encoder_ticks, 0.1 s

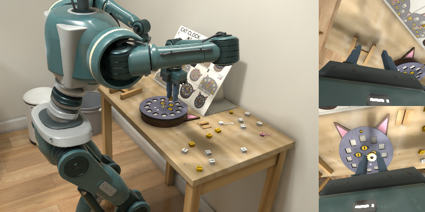R joints 97 27 -108 117 -91 74 -96, 358 -65 877, 1 0 -100, 10 -99 0, 26. L joints 103 55 -116 124 -92 73 -88, 367 214 878, -1 0 -100, 42 -91 0, 60. Torso joints 363. Base. Camera -382 -1105 1519, 48 74 -47, 85 -53 4
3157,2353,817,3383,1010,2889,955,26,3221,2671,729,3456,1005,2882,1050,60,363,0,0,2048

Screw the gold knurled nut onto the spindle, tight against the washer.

3159,2303,836,3363,1026,2898,862,18,3222,2672,729,3456,1006,2883,1050,60,363,0,0,2048
